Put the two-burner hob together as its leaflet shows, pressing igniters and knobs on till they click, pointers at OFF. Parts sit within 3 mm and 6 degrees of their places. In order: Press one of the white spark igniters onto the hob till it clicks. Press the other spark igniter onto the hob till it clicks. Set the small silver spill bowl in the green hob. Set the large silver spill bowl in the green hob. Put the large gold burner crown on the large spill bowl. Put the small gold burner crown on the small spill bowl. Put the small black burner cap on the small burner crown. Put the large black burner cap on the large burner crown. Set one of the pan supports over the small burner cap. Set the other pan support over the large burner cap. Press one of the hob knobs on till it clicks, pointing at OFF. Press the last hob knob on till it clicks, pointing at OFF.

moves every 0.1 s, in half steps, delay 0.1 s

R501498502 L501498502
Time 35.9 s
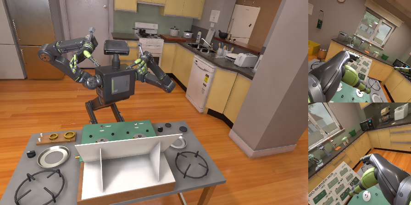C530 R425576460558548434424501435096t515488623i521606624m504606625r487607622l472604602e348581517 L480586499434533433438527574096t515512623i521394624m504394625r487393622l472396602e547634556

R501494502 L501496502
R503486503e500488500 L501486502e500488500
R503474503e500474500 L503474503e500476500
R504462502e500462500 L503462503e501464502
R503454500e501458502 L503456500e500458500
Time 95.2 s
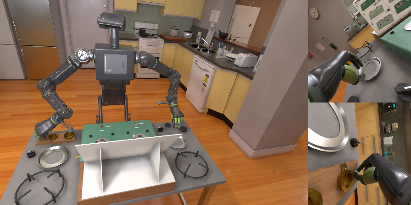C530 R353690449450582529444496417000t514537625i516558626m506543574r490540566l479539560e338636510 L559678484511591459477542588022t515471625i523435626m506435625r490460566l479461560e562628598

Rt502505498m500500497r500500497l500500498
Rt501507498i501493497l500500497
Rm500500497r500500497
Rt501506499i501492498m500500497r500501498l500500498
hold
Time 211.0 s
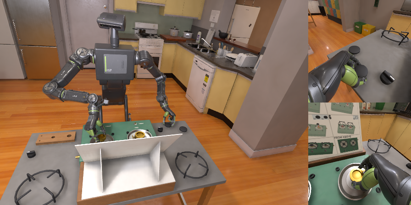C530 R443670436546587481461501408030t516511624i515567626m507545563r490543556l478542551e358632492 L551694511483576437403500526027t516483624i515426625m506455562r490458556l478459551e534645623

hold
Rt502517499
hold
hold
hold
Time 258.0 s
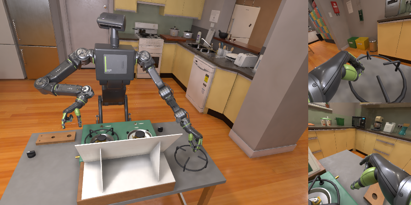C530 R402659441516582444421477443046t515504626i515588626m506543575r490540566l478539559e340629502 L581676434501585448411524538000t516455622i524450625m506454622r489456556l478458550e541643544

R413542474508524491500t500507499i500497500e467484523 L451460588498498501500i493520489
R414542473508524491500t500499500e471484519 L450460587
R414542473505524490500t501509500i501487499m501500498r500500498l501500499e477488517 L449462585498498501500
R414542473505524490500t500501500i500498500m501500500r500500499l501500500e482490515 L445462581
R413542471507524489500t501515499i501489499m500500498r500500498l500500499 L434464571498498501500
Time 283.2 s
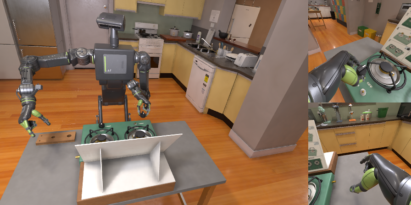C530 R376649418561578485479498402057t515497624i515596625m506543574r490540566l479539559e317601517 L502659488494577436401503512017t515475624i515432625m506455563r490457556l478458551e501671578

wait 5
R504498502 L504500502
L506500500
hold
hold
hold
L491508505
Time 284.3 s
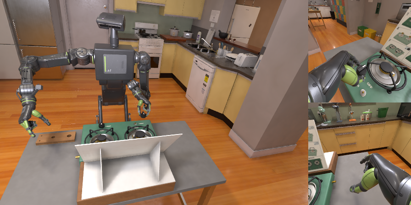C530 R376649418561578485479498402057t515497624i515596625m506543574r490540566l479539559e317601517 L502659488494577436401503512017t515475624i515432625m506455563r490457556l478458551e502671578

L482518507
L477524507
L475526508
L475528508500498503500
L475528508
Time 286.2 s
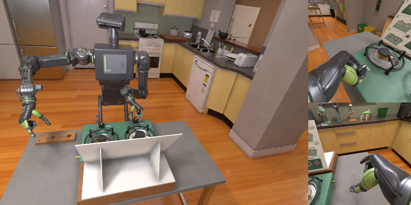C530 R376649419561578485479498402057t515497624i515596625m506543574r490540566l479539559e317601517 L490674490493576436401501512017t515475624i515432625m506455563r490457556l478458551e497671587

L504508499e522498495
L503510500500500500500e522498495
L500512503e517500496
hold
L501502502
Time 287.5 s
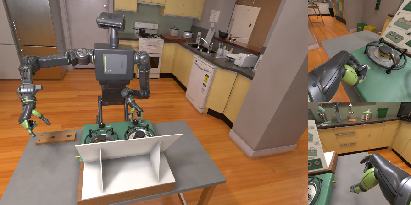C530 R376649419561578485479498402057t515497624i515596625m506543574r490540566l479539559e317601517 L490677490491577436401500514017t515475624i515432625m506455563r490457556l478458551e502670586

L502512506e523496502
L501516507e514498504
L501520507
L501522507
L501524507
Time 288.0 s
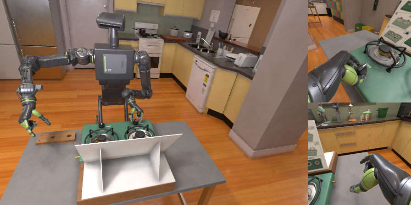C530 R376649419561578485479498402057t515497624i515596625m506543574r490540566l479539559e317601517 L490679491490575435401501516017t518475624i516432625m506455563r490457556l478458551e506670587

Lt499470489
L500522506t500471490
hold
hold
L501512502
L502502499
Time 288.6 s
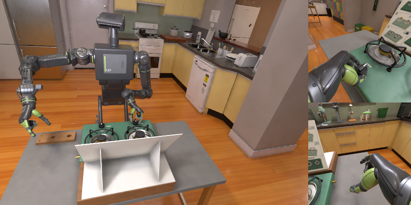C530 R376649419561578485479498402057t515497624i515596625m506543574r490540566l479539559e317601517 L490679491490575435401501516017t519475624i516432625m506455563r490457556l478458551e506670588

L502494496
L503490495
L503490495
hold
Lt504470489
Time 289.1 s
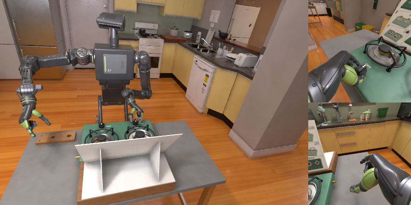C530 R376649419561578485479498402057t515497624i515596625m506543574r490540566l479539559e317601517 L490678490490577437401500516017t515475624i515432625m506455563r490457556l478458551e505670586

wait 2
Lt502484496i502515496
Lt500499500i500501500
Lt500502500i500498500
Lt500503500i500496500
Lt501509500i500490500m500501503r500501502l500501501
Lt501509500m500501506r500502506l501503503
Lt501506500i501495500m500500506r500501504l500501504
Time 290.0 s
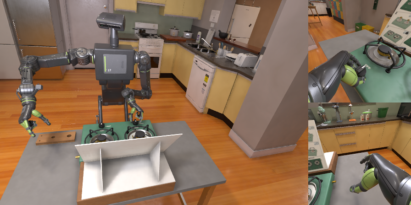C530 R376649419561578485479498402057t515497624i515596625m506543574r490540566l479539559e317601517 L490677490490577436401500516025t515481624i514426625m506456564r490457556l478458551e505670586

Lt500501500m500500506r500503504l500501503
L502490506t500499500m500500505r500502504l500499504
L504472515m500500504
L519458516498502501500t500511500i500488500e516498500
L543454511494506502500t500516500i500483500m500500501r500499502l500500501e541494505
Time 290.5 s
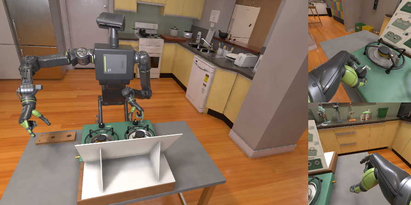C530 R376649419561578485479498402057t515497624i515596625m506543574r490540566l479539559e317601517 L491675491490577436401500516032t515486624i515421625m506456573r490461564l478460557e505670586

L571454503490508503500e565486515
L590456498485510504500e584474528
L598456495483512504500r500500501l501501501e596462539
L601458496481512506500e597452546
L600458494483512504500e591442549
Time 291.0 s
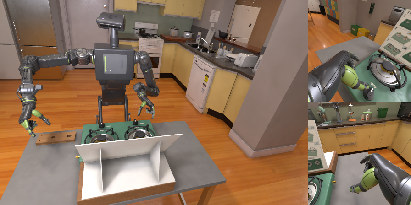C530 R376649419561578485479498402057t515497624i515596625m506543574r490540566l479539559e317601517 L509662491482569430403499524057t515502624i515404625m506456574r490460566l478460558e524664592

L594458494483512504500l500501501e583436548
L578464497485510504500
L557476499490506503500
L534484500493504501500
hold
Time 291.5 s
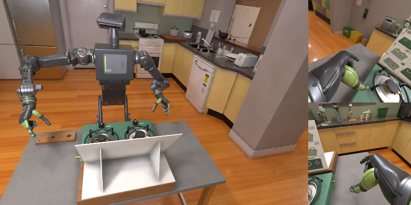C530 R376649419561578485479498402057t515497624i515596625m506543574r490540566l479539559e317601517 L531652489472558424406499534057t515502624i515404625m506456574r490460566l479461560e543650603

L503498500
hold
hold
hold
hold
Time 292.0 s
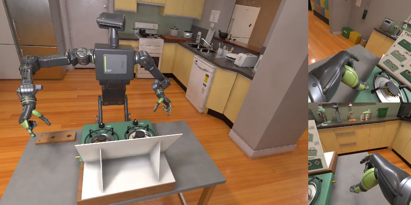C530 R376649419561578485479498402057t515497624i515596625m506543574r490540566l479539559e317601517 L532652489472557423406500535057t515502624i515404625m506456574r490460566l479461560e544648604

hold
hold
hold
hold
hold
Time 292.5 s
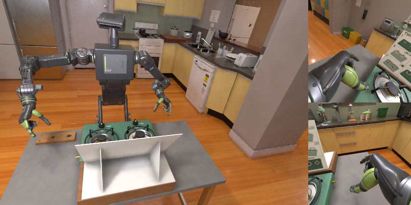C530 R376649419561578485479498402057t515497624i515596625m506543574r490540566l479539559e317601517 L532652489472557423406500535057t515502624i515404625m506456574r490460566l479461560e544649604

done
